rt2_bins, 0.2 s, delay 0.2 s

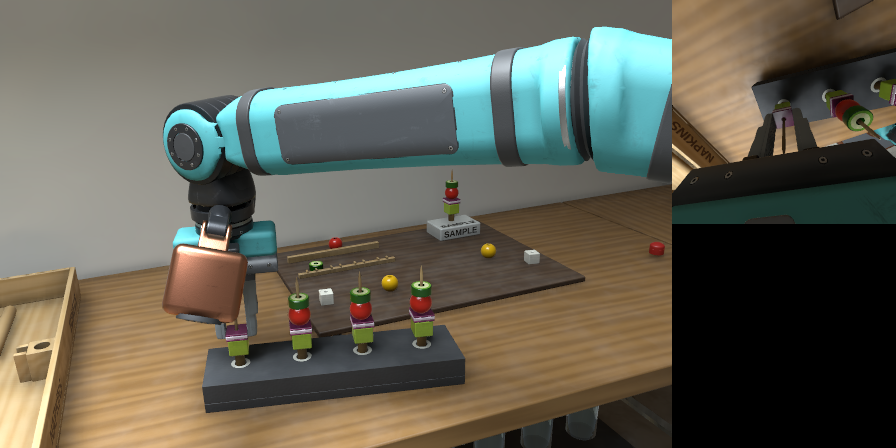R 444 583 88, 0 0 -100, 7 -100 0, 25. Base. Camera -182 475 419, 95 -3 -32, -4 -100 -5

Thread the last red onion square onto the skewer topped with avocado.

0 130 127 132 128 128 128 165 128 128 128
